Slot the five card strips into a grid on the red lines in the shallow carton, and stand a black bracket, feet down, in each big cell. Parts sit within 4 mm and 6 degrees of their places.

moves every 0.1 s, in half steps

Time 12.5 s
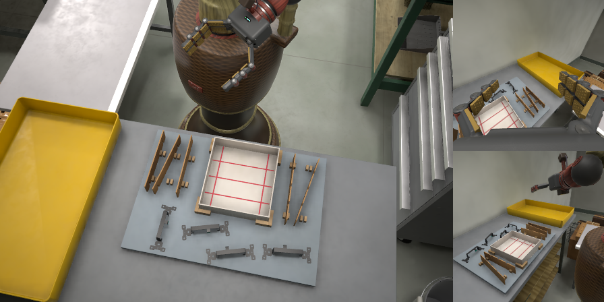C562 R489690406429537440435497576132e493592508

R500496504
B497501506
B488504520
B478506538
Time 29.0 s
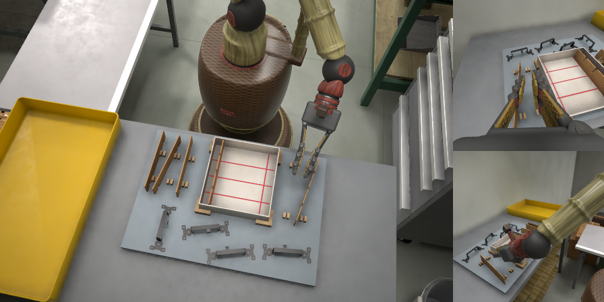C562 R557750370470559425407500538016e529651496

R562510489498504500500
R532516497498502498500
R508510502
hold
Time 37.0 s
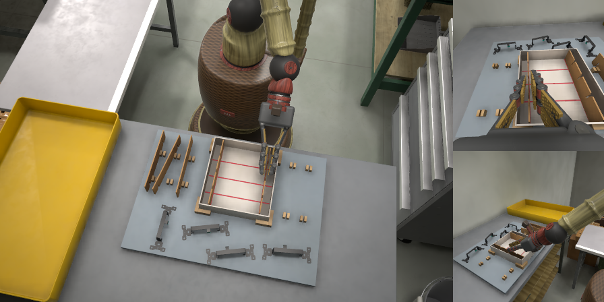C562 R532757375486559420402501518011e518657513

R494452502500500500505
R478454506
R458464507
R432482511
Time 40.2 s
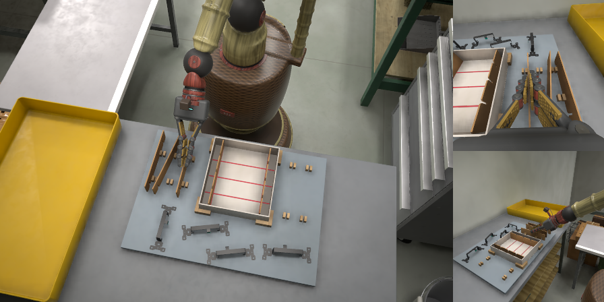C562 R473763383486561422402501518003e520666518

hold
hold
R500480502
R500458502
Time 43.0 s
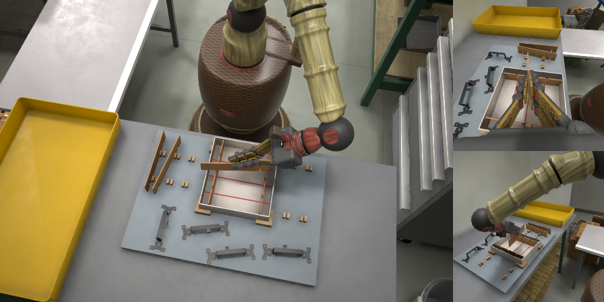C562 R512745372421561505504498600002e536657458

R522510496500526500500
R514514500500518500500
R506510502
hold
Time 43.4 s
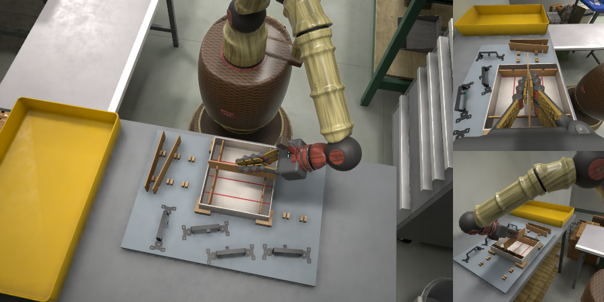C562 R515748371422561516518497598002e539662451

hold
hold
hold
R496506504498500500500
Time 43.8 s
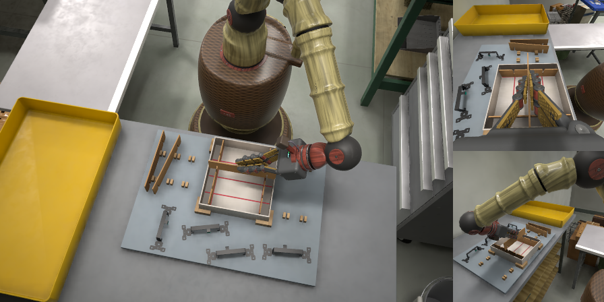C562 R515748371422561516518497598002e539662451

R494514508496500500500
R494520508
R498522504
R500526502
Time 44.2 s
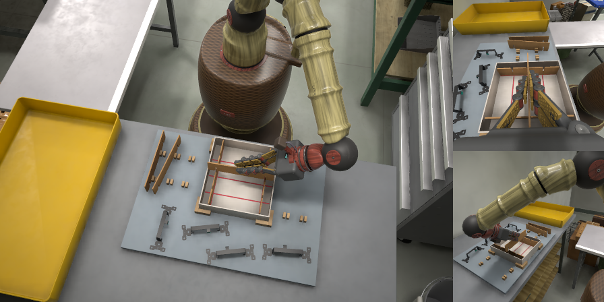C562 R515753372422561515518499598002e539662450

R500526502
R498526504
R498526504
R498522504
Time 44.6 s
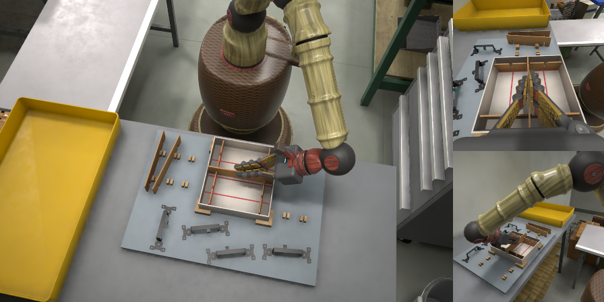C562 R515758372422561515518499598002e539664449

R498520504500500500500
R498514504
R498514504
R498510504
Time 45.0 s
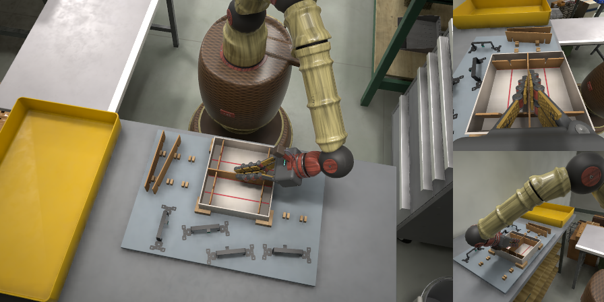C562 R515762372422561514518500598002e540666447

hold
hold
R498504502
R498506502
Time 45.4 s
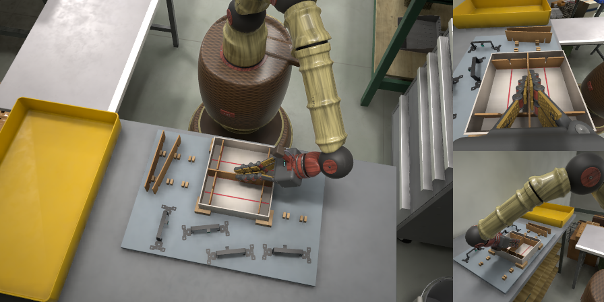C562 R515762372422561515518500598002e540666447

hold
hold
R498502504500500500510
R498500504500500500506
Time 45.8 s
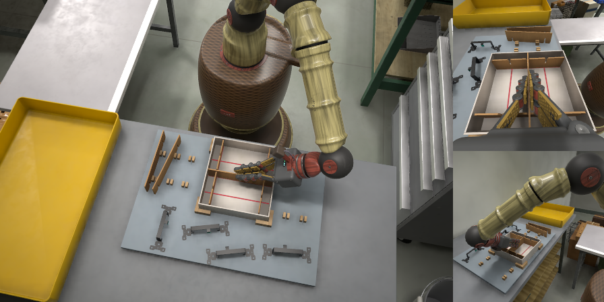C562 R515762372422561515518500598002e540666447

hold
hold
hold
R500492502
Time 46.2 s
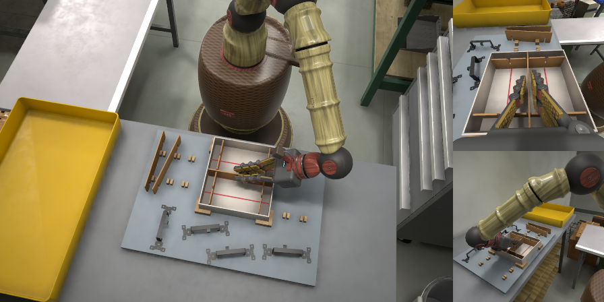C562 R515763372422561515518499598012e540666447

hold
hold
hold
R498480502
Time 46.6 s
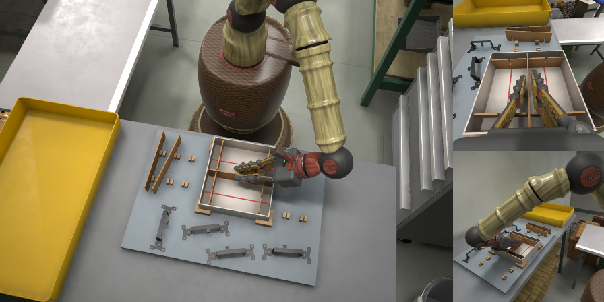C562 R515762372422561515518499598012e540666447

R498460502
R498446504
R494444506500496500504
R478452508500486500500
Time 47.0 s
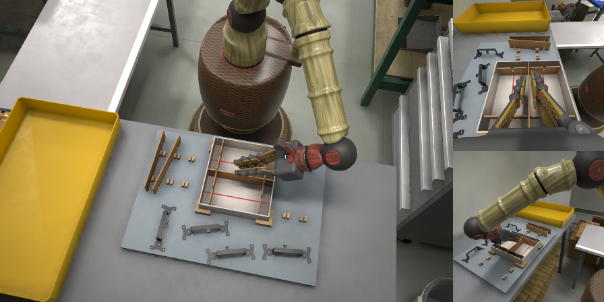C562 R514752372422561512515500599012e538662451

R462466509500474500500
R452482513500468500500
R450492513500464500500
R450496511498464500500
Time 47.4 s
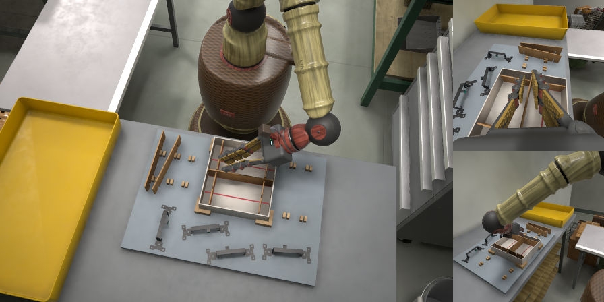C562 R505749374421561496495500600016e533654464

R452498511498464500500
R452496513500464500500
R452496515500464500500
R452496513500464500500
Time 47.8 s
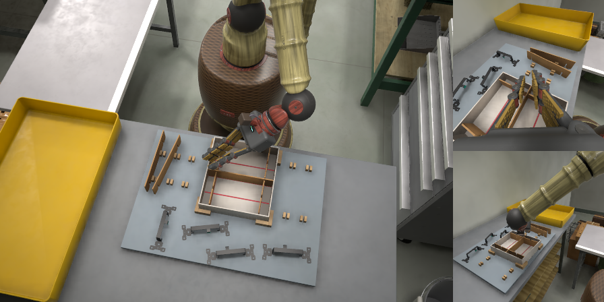C562 R493749376426561472465500594016e526648478

R450498513500464500500
R450498513500464500500
R452498513498464498500
R452498513498464498500
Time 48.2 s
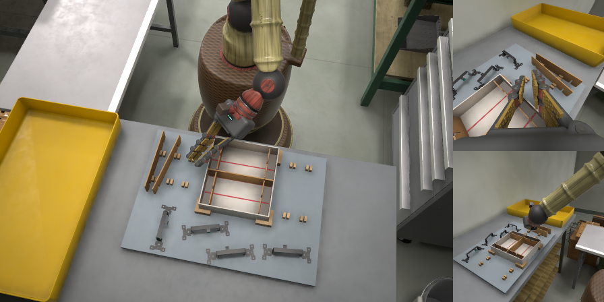C562 R483749379436561453441501581016e520644493

R450496513500464500500
R450496513500464500500
R452498515498464500500
R452496515498464500500
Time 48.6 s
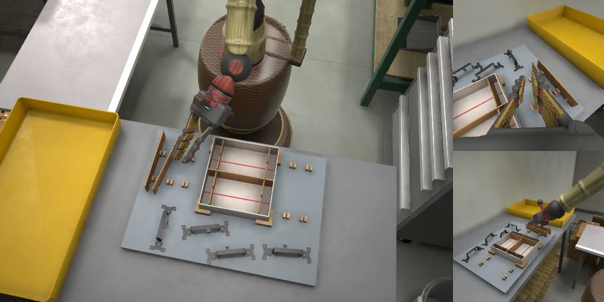C562 R474749381450561438423501564016e517644506

R452496513498464500500
R454498513500466500500
R456500515500468500500
R464506513500474500500
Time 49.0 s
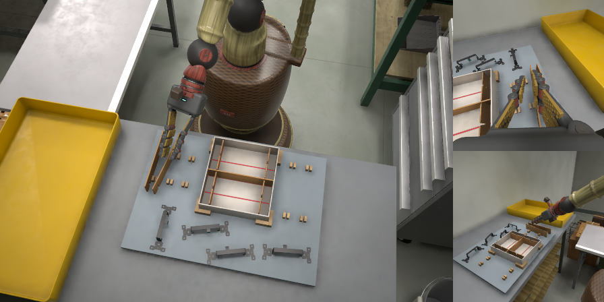C562 R463750384469560427408501540016e519652515

R474516512500484502500
R486514504498492502500e504534502
Re500508496
R498496502500500500500
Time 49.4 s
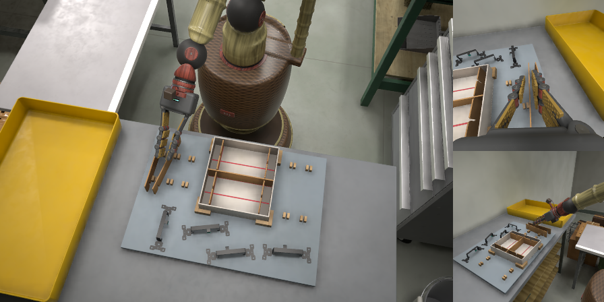C562 R461753384473560424406501534016e520661518

hold
hold
R498512502
R498526502
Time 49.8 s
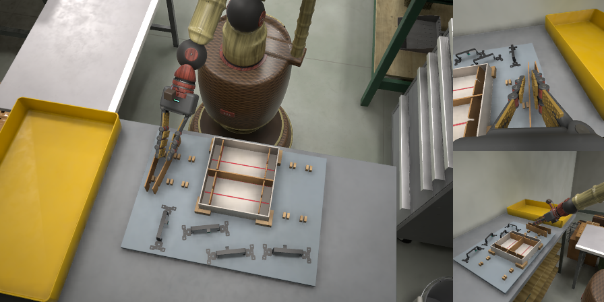C562 R461755384473560425406501534016e520661518

R498534504
R498532504
R500528504
R500522502500500500484
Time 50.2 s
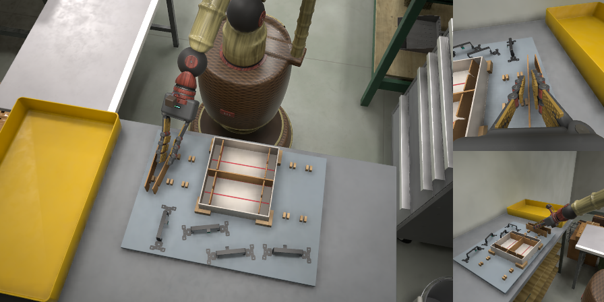C562 R460762384473560425406501534016e520668517

R500512502
R498504502
hold
hold
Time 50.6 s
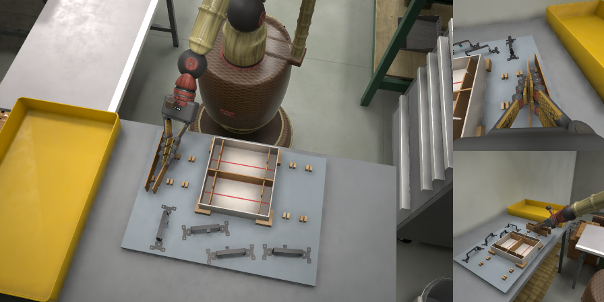C562 R460763384473560425406501534003e520670517

R500498502
hold
hold
hold
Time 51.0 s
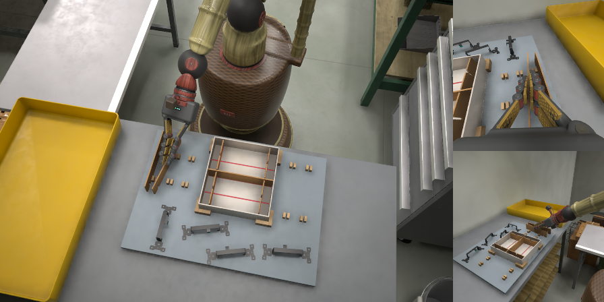C562 R460763384473560425406501534002e520670517

R500478504e502492504
R500456504
R498432502
R500430500
